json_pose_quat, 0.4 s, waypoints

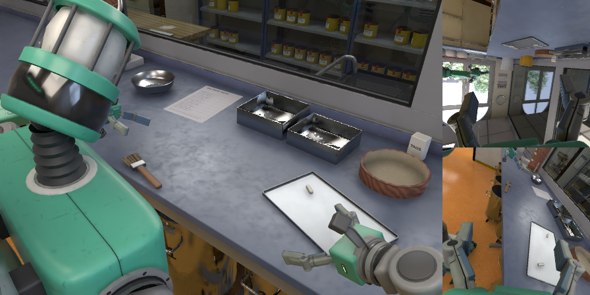R 364 -236 235, 16 91 -37, 97 -7 25, 116. L 351 349 206, 46 -84 -29, 79 53 -31, 116. Base. Camera -76 -504 736, 54 64 -54, 76 -65 -1
{"right": {"position": [0.364, -0.236, 0.235], "rotation": [0.299, -0.555, -0.615, -0.474], "gripper": 0.116}, "left": {"position": [0.351, 0.349, 0.206], "rotation": [0.454, 0.291, 0.748, -0.385], "gripper": 0.116}, "base": [0.000, 0.000, 0.000]}

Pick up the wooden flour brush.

{"right": {"position": [0.364, -0.236, 0.234]}, "left": {"position": [0.352, 0.350, 0.193], "rotation": [0.403, 0.354, 0.775, -0.335], "gripper": 0.076}}
